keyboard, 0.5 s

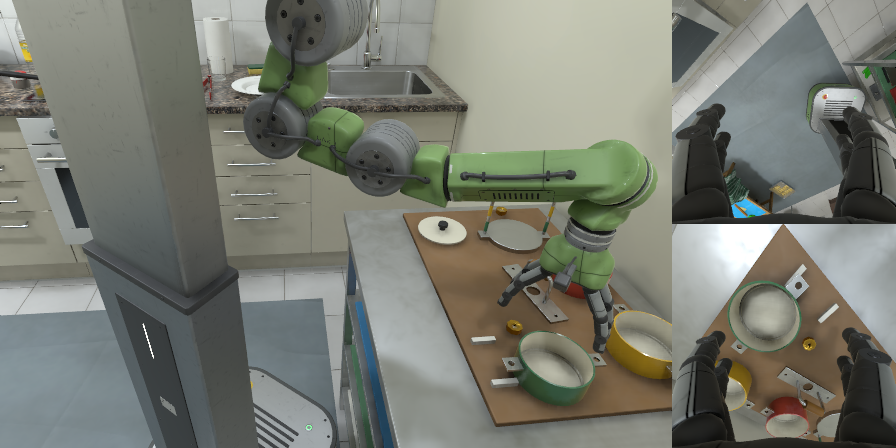R 363 504 507, 0 100 1, -78 -1 63, 126, tips 18 -74 147, 18 74 147, -18 74 147, -18 -74 147. L -450 432 1236, 0 100 0, 83 0 -55, 126, tips 18 74 147, 18 -74 147, -18 -74 147, -18 74 147. Base. Camera 629, 2 56 83, 100 -3 0

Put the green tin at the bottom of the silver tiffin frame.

R> d1 f19 s37
